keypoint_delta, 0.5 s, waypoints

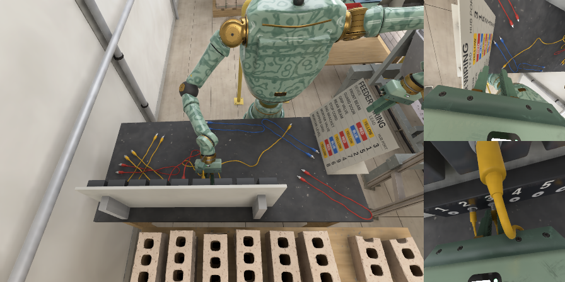R -74 885 291, -1 73 -68, -100 0 2, 13. L 573 656 500, -34 94 1, -94 -34 5, 26. Base. Camera 969, -6 86 51, 100 7 0

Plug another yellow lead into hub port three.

R499502486488499500513499500 L500501497499500501499500501 B500500500
